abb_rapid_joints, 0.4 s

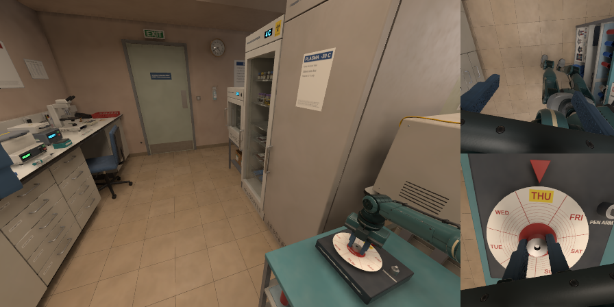R joints 63 53 -76 53 81 -74 57, 519 -486 78, 0 0 -100, -84 -55 0, 27. L joints 170 62 -120 113 -41 115 -127, 260 290 553, 0 0 -100, 0 -100 0, 110. Torso joints 486. Base. Camera 122 -1 648, 91 -1 -41, -1 -100 0
T_ROB_R: MoveAbsJ [62.5,52.9,-75.8,53.5,81.4,-74.0,56.7], vmax, fine, tool0;
T_ROB_R: g_MoveTo 27.2;
T_ROB_L: MoveAbsJ [169.6,61.5,-119.9,112.8,-40.6,115.2,-127.2], vmax, fine, tool0;
T_ROB_L: g_MoveTo 110.0;
Set_torso [485.8];
Set_base [0.0,0.0,0.0];

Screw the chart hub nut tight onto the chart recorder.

T_ROB_R: MoveAbsJ [62.4,52.9,-75.5,53.5,81.2,-74.1,59.4], vmax, fine, tool0;
T_ROB_R: g_MoveTo 18.0;
Set_base [-0.1,-0.1,0.0];
